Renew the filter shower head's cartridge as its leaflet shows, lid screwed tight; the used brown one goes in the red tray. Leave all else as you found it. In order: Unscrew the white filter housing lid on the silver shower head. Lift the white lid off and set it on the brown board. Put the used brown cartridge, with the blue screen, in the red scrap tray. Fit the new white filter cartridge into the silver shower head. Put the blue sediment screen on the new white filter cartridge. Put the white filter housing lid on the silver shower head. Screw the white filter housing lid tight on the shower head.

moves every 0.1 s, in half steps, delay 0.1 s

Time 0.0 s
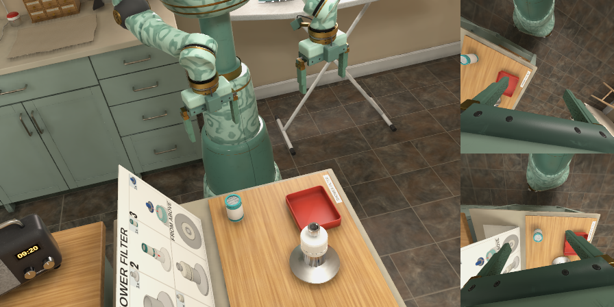C543 R464678461501600500590499544110e419620518 L537672490500600500589500545110e526617561

hold
Re485498486
Re459492463
R499498498e444486446
Re444480439
Re448474434
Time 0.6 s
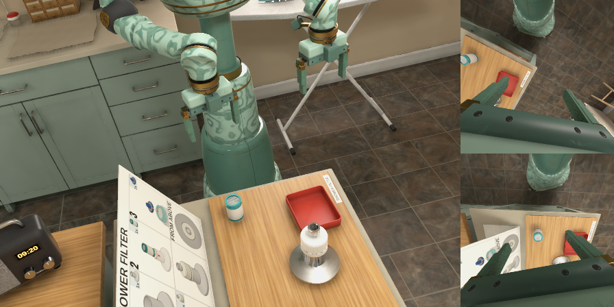C543 R464678461500600500590500544110e410617508 L537672490500600501589500545110e526617560

R500500500499500498500e454468432
Re462462433
Re471458435
R500498500e478456435
Re485454437
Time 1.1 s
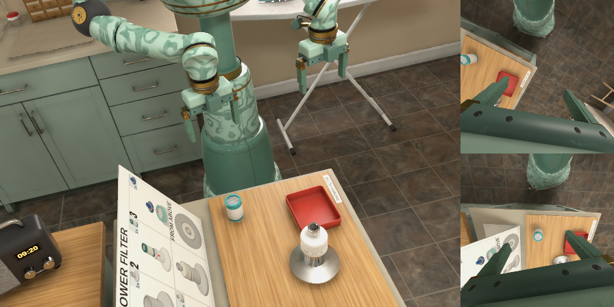C543 R465678461500600499590500544110e400607491 L537672490500600500589500545110e526616560

Re490452438
Re497450441
R500498500502498499500e502450444
R502498499e507450448
Re512450452
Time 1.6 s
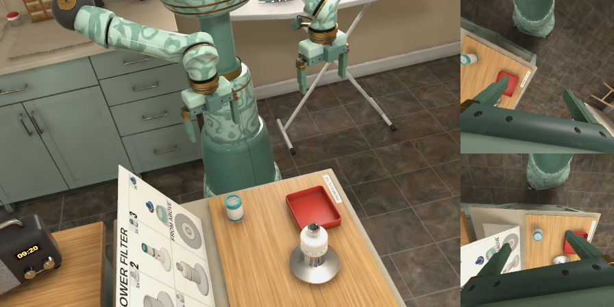C543 R465678461501600499590500544110e400594476 L537672490500600500589500545110e526617560

Re517448456
R499498498e517456466
Re510476483
hold
hold
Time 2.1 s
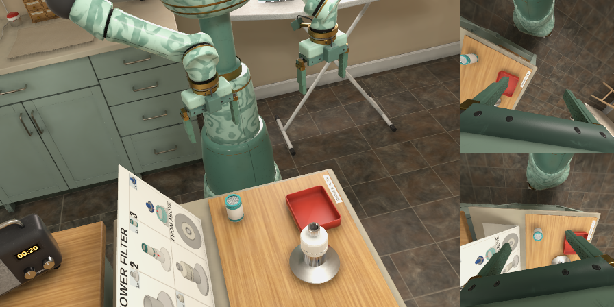C543 R465678460501600500590499544110e403586469 L537672490500600501589500545110e526616560

hold
L499496498
L498490487496502501500e512498496
L494484470490504500500e531496492
L488478459487506499500e550490487
L483476458487506499500e562484483
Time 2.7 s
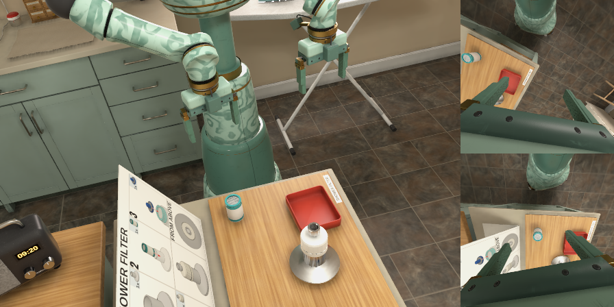C543 R465678461501600500590499544110e403586469 L536670485500600496590501543110e532615559

L480480465490506500500e573478482
R498500501 L483490483494506502500e580474485
L492502503500502503500e584468487
L503514522507498503500e582464491
L514522537511496502500e574464494
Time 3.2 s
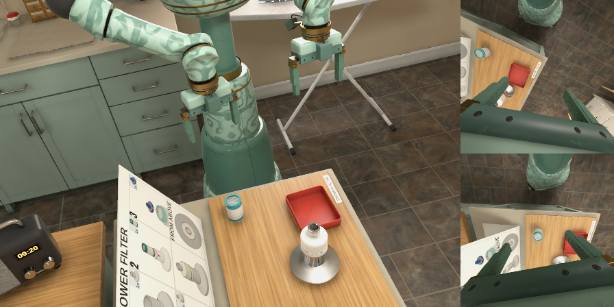C543 R464678460501600500590499544110e403586469 L532668480501600491592503539110e552608554

L521522544513494501500e563466499
L523518540511492502500e547472501
L518514529508494501500e530480501
L509506516506496501500e514490500
hold
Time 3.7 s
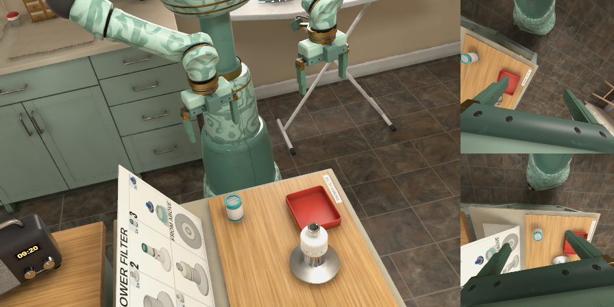C543 R464678461501600500590499544110e403586469 L537673489501600500590500544110e563602554

hold
hold
hold
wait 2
R500498500e498504497 Le504506499
Re495506496
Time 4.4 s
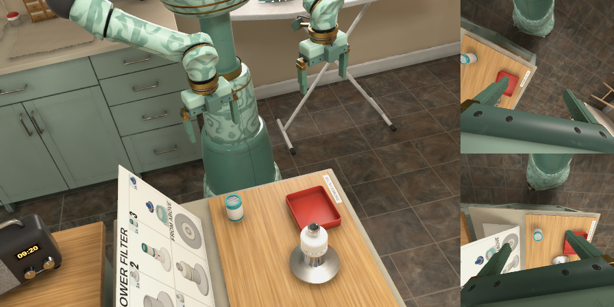C543 R464678460501600500590499544110e403586468 L537672489500600501589500545110e563602554

Re494508495 Le506512501
Re495506496 Le506512501
Re494508495 Le507514500
Re494510495 Le507514500
Re494510495 Le507516500
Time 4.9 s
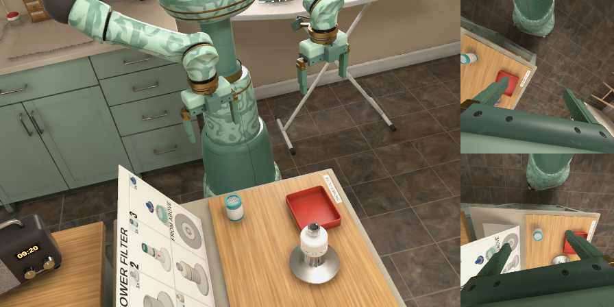C543 R464678461501600500590499544110e401588467 L537673490500600501589500545110e565606554

R500498500e494510495 Le509516499
Re493512493 L500498500e510518497
Re493514493 Le510520497
Re493516493 Le510522497
Re493516493 Le510522497
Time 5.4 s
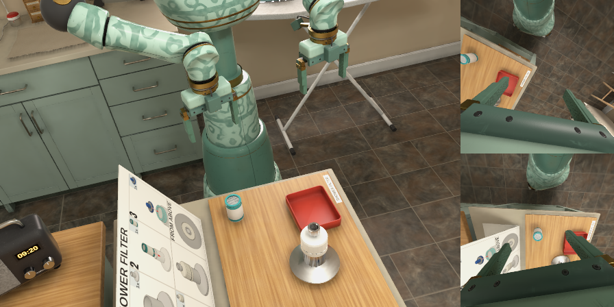C543 R464678461501600500590499544110e399592465 L537672489500600500589500545110e567611554

Re493516493 Le512522496
Re493516493 Le512522496
Re493518493 Le511524495
Re491518491 L501498502e513524494
R500500500e491520491 Le514526492
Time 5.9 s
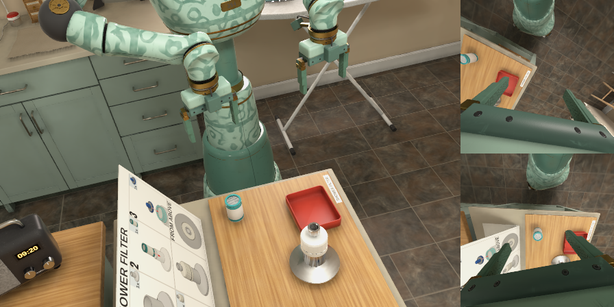C543 R464678461501600500590499544110e397597463 L537672489500600500589500545110e570617553

Re493520493 Le513524491
Re493520493 Le513522491
R500498500e494518492 Le513520491
Re494520492 Le513520491
Re494520492 Le512520489
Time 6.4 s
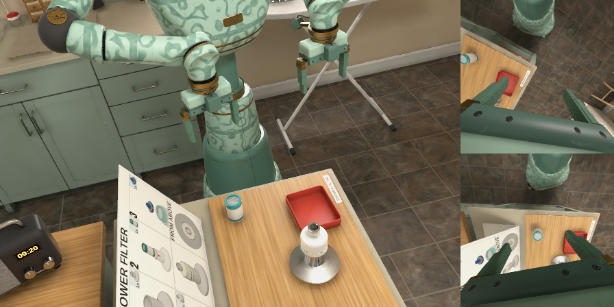C543 R464678461501600500590499545110e395602461 L537672490500600500589500545110e574623550

R500500500500502500500e495518493 Le513518488
Re495518493 Le513518488
Re497520492 Le513516488
R500498500e497520492 Le513516488
Re497518492 Le513514488
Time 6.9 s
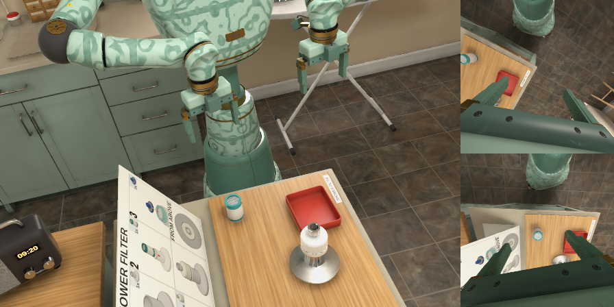C543 R464678461501600500590499544110e394607460 L537672489500600500589500545110e578628547

Re497518492 Le513514488
R500500500e498520494 Le512512486
Re498520494 Le512512486
Re498518494 Le513510488
Re498518494 Le513510488
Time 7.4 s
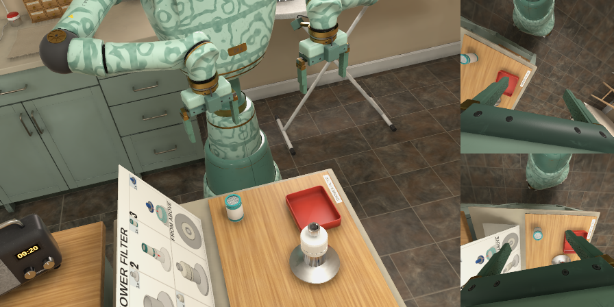C543 R464678461501600500590499544110e393612458 L537672489500600500589500545110e581631544

Re498518494 Le512510486
Re500518493 Le512510486
R500500500e500518493 Le512508486
Re500520493 L500500503e511508487
Re501518494 Le511508487
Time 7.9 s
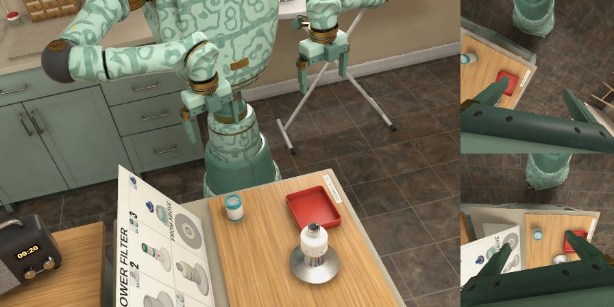C543 R464678460501600500590499544110e392617456 L537672489500600500589500545110e584634540

Re501518494 Le511508487
Re501518494 Le509508489
Re501516494 Le509506489
Re501516494 Le509506489
Re501520494 Le509508489
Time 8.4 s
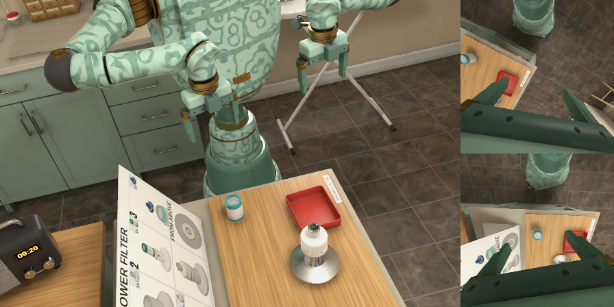C543 R464678461501600500590499544110e392622455 L537672490500600500589500545110e587636537

R500500500e501520494 Le506508488
Re501516494 Le506506491
Re502514496 Le506506491
Re502512496 Le504504492
Re502512496 Le505504494
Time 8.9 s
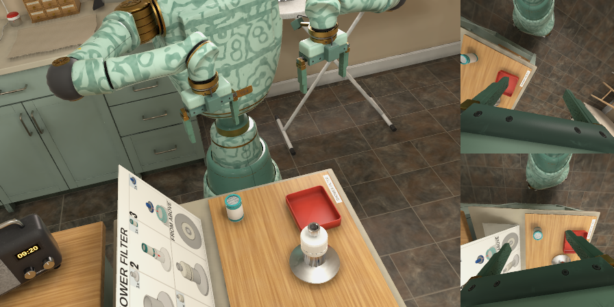C543 R464678461501600500590499544110e392626453 L537672490500600500589500545110e589637535

Re502512496 L500500500e504504495
Re502512496 Le504506495
R500500500e500508497 Le502504496
Re500508497 Le502504496
Re502508499 Le502504496
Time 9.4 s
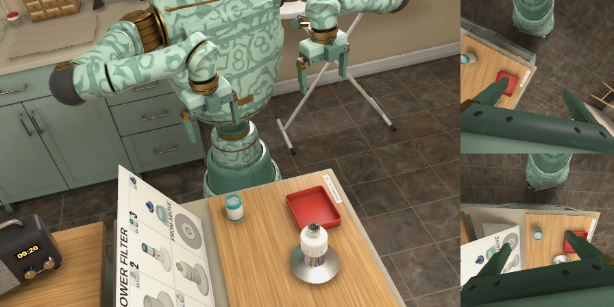C543 R464678460501600500590499544110e393628453 L537672489500600500589500545110e589638534

Re502508499 L500502503e502504496
hold
R500502500e502506499 Le500502497
Re502504499
L500502500
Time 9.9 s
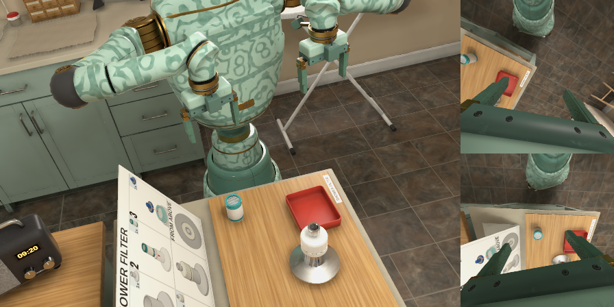C543 R464678460501600500590499544110e393630452 L537672490500600501589500545110e590639533

hold
hold
hold
B501502499
B504506495
B508512489
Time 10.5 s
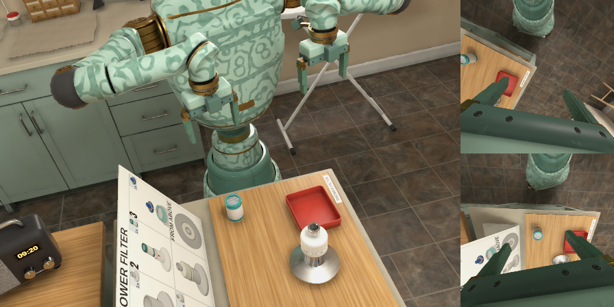C543 R465678460501600500590499544110e393630453 L537672489500600501590500545110e591639532

B512519483
B516524478
B520529474
B524534470
B526537467
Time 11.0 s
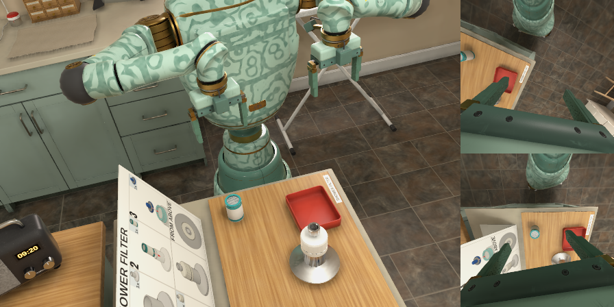C543 R471678459501600500593499537110e401630457 L546672482500600500593500538110e604639519

B527539465
B527539465
B527539465
B526538466
B524536468
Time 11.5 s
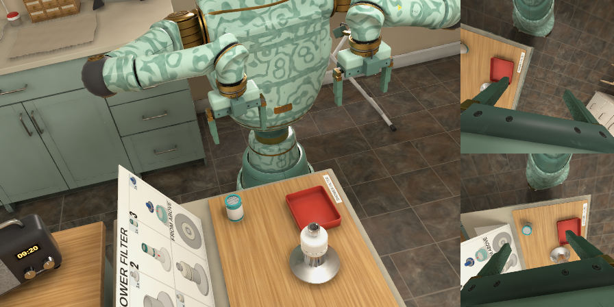C543 R482678454501600500597499525110e412630462 L560672468500600501597500525110e622639497

B522532472
B518527476
B514521481
B510515486
B506509492
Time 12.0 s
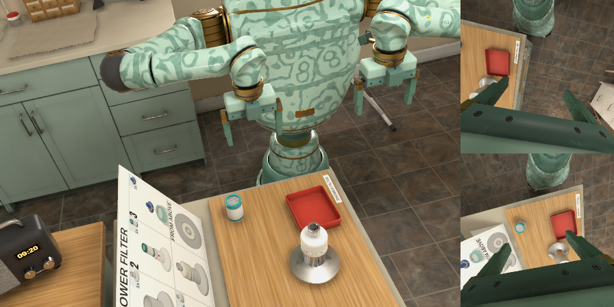C543 R490678450501600500599499516110e419630464 L568673457500600501599500516110e631639482

hold
hold
hold
R504502495500502500500 L494506495502492506500e500506500
R510504486500506500497 L490516485505484511500e504510502
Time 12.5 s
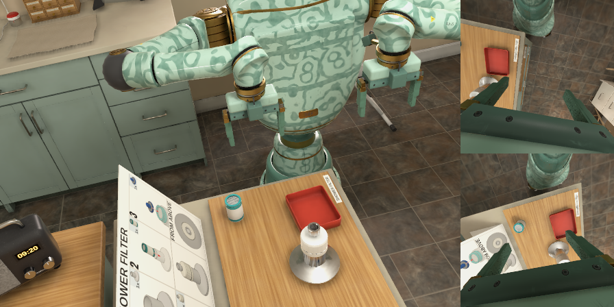C543 R490678450501600500599499515110e420630464 L568673456500600501599500516110e632639481

R512506479500510500500 L484524482507478517500e504522502
R513506474500512500496 L479526478510474520496e504536502
R515508470500514500500 L478528476509472523500e501544502
R517508466500516500500 L478528476508472521500e498546501
R521508463500516500500 L480528475508472521500
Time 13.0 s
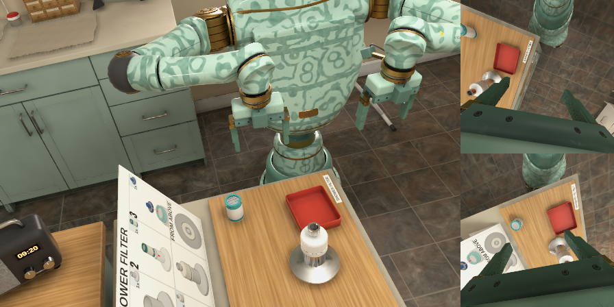C543 R494680443501600500600499504105e425631461 L563679450482598506591514538106e632648481

R521508463497516500496 L479526473508472521500
R519510464497514500500 L477526475508472521500
R519510464500514500497 L477526475508472521496
R519510464500516500500 L479526473509472523500
R520510466497516500500 L479526473509472523500
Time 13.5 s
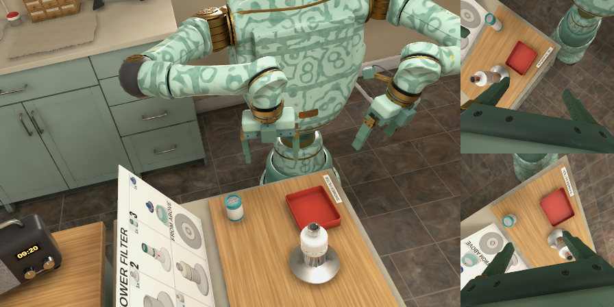C543 R499683433500600500599500490098e432631456 L557687443462592507574526562102e631659483

R519508464497516500500 L480526475508472521500
R519508464500516500496 L480526475508472521500
R519510464500516500500 L480524472508472521500e491546511
R519512464499516498497 L480526472510472520496
R519512464497516500500 L477526472510470520500
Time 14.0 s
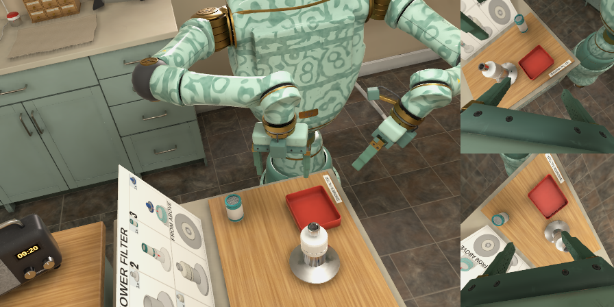C543 R505686423500600500597500475090e440633453 L552694435443582502549532581102e629670485

R519514464498516501500 L479524471508470521496
R520512466500516500500 L482524471508472521500
R520512466499516498496 L482524471509472523500
R517514466497516500500 L480524472508472521500
R517516466498516501500 L479524471508470521500
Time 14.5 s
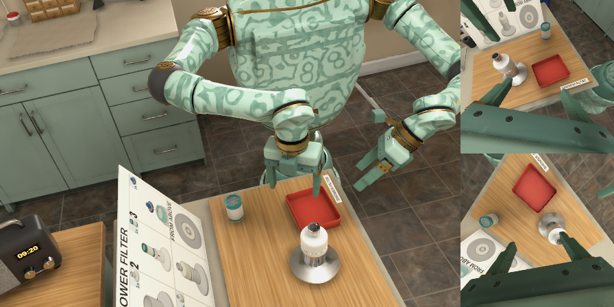C543 R510689413500600500592500460087e449635450 L547701427429570492520530593096e626680489

R518516467500516500500 L480526472508470521500
R518516467499516498495 L480526472508472521496
R517518468497514500500 L479526473508472521500
R515518470498514501500 L479526473508470521500
R514516475500512500500 L480526475508470521500
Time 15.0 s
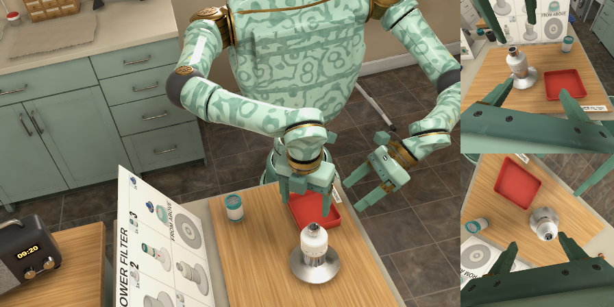C543 R515694404500600500585500448082e459638448 L542708419421556477489523597092e622690493

R512512479499510498500 L481526477508472521500
R508508484497508500500 L481526477508472521500
R505506489498512501497 L479526478508472521496
R504504495500538500497 L479528478511472522500
R502500499499564498500 L480526480510472520500
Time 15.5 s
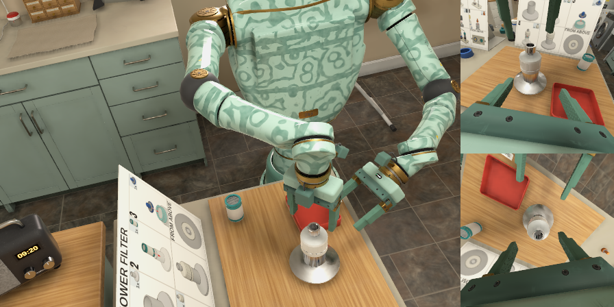C543 R517697399500600500578500437078e465639448 L536716413419543460461510591088e615698497

R500498500497574500500 L484520484506476515500
R498498501497568500500 L487514492504484512500
R501498502499548498500 L492508496503492508500
R498498501500524500500 L496502498500496503500
R500498500500508500500
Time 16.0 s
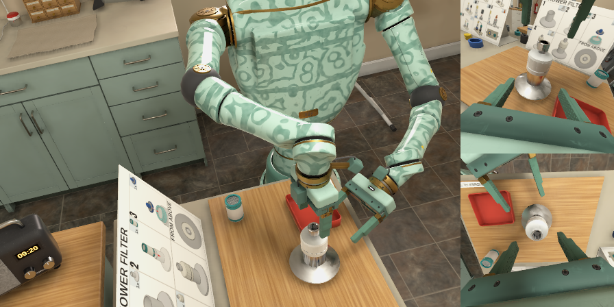C543 R517697399500600500533500406079e465636448 L533720409421536450447500585088e611702500

hold
hold
hold
hold
R501518504 L484512492
R502538506 L466524480500500500496
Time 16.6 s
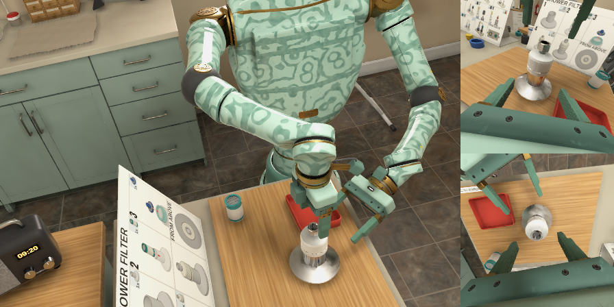C543 R518699399500600500532500405079e465637448 L532721409421536450446501584088e609703499

R500558503 L448530468
R498566501500500500497 L438530461500500500497
R500560503 L442526463
R501546502 L452520470
R501534502 L466514480
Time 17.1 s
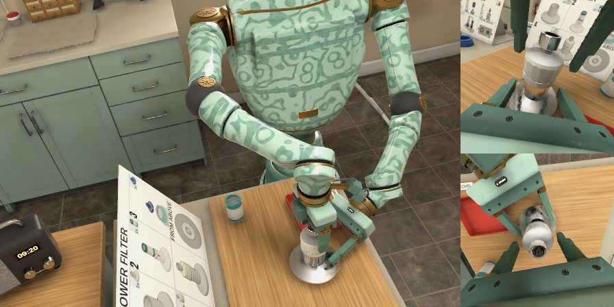C543 R517714399500600500531500405076e466646448 L518729399421535450447500585081e592700492

R501524502 L477510485
R500514503 L487506492
hold
hold
R500498500500500500460 L501498502500500500460
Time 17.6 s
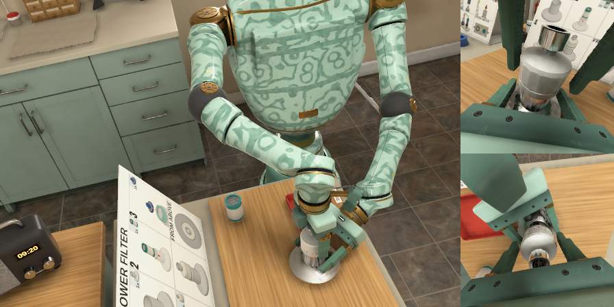C543 R518718400500600500531500405076e466648448 L515730397421536450446500584081e587699490

R500498500500500500460 L500498500500500500460
R500498500500500500460 L500498500500500500460
R501498502500500500490 L498498501500500500460
R501498502500500500490 L498498501500500500490
R501498502499500498490 L498498501500500500490
L498498501500500500490
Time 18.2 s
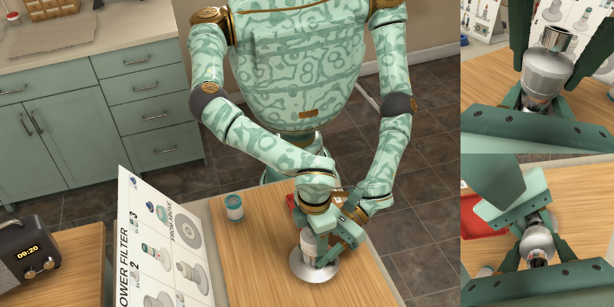C543 R517718399500600500531500405060e466648448 L515730397421536450446500584053e587699490

hold
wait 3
R501498502500454500500
R501498502500408500500
R501498502500386500500
R501498502501386502500
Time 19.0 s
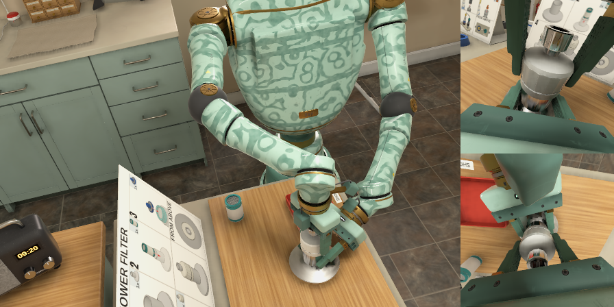C543 R517717399500600500568500426060e466650448 L515730397422536449445500584054e587699490

R501498502501386502500
R501498502503386500500
R501500502503386500500
R501500502501386502500 L497498502499500498500
R501500502501386502500
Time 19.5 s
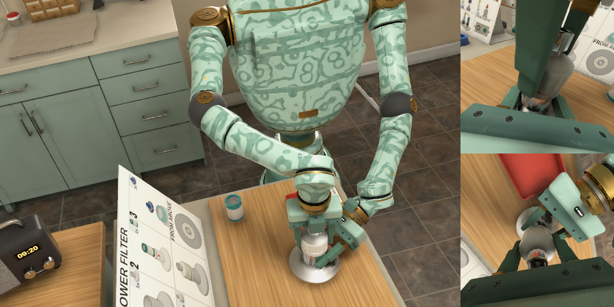C543 R517717399501600499597500523060e465655449 L515730397421536450446499584054e587699490

R501500502502388503500
R501500502502388503500
R502500503502386503500e507508503
R502500503501386502500 L497500502
R502500503501388502500
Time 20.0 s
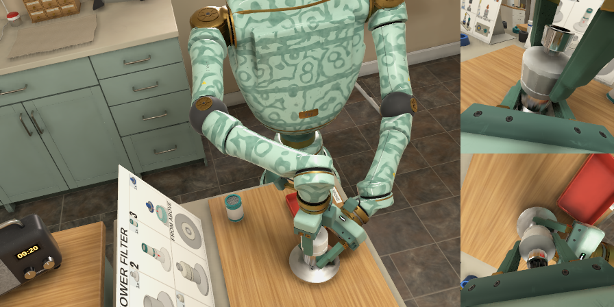C543 R517717399501600500530500596060e465658449 L515730397421536449446500584054e587699490

R504500502501388502500
R504500502501386502500
R502500503501386502500
R502500503501386502500
R502502503501388502500
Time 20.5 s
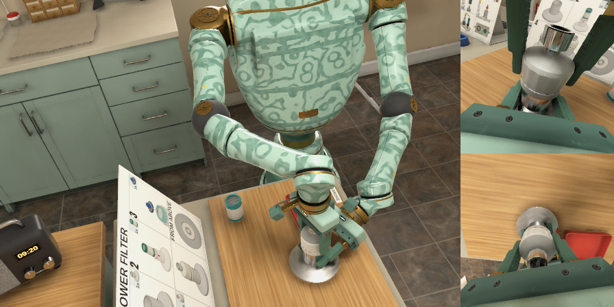C543 R517717399501600500433500574060e466662450 L515730397421536449446500584054e588699490

R502502503501386502500
R502502503501386502500
R502502503501388502500
R502502503501386502500e501504502
R502502503501386502500
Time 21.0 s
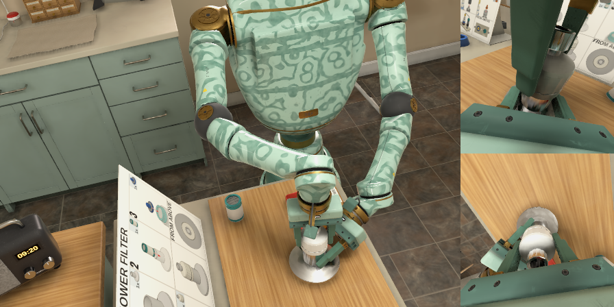C543 R517717399500600500402500479060e467664451 L515730397421536449446500584054e588699490

R501502504500386500500
R501500504500394500500
R502502503500432500500
hold
R501502502500494500500
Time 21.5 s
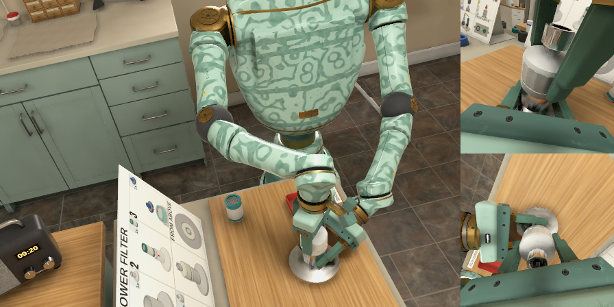C543 R517717399500600500448500414060e467666451 L515730397422536450446500584054e588699490

hold
R501500504500500500500
L498498501
hold
R501502502500500500511
